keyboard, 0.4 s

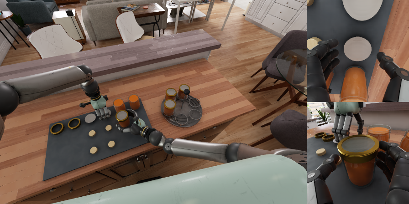R -175 661 363, -83 13 55, 55 0 83, 78, tips 0 -48 145, 23 47 147, 0 47 147, -23 47 146. L -311 683 431, 0 100 0, -36 0 93, 79, tips 0 49 145, 23 -47 147, 0 -47 147, -23 -47 146. Base. Camera 738, 0 80 59, 100 0 0

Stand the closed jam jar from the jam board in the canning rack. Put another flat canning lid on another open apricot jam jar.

L> d2 f21 x4 thumb 0 -1 0 index 0 2 0 middle 0 2 0 ring 0 2 0
